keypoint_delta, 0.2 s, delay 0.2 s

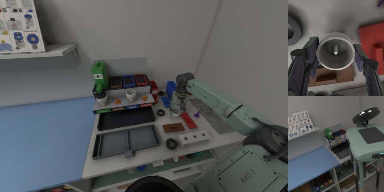R 217 491 453, 0 100 0, 100 0 -6, 56. Base. Head 13 38. Camera 547, 0 62 79, 100 0 0

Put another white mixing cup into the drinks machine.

R492467501506500500494500500 B500500500 E500500
